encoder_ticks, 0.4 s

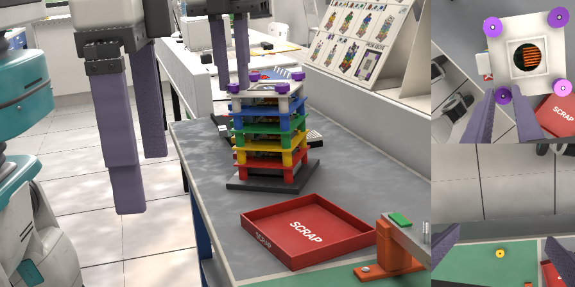R joints -28 111 26 105 107 -82 23, 403 -429 208, 0 0 -100, 0 100 0, 128. L joints 92 11 -84 80 91 -96 -43, 484 11 194, 0 0 -100, 93 -37 0, 25. Torso joints 381. Base. Camera 510 -901 379, -7 95 -30, 99 4 -11
1729,3309,2345,3239,3264,1113,2311,128,3096,2175,1088,2958,3081,952,1564,25,381,0,0,2048

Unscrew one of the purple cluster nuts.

1732,3310,2347,3237,3267,1108,2310,128,3107,2172,1080,2950,3094,954,2170,21,378,0,0,2048
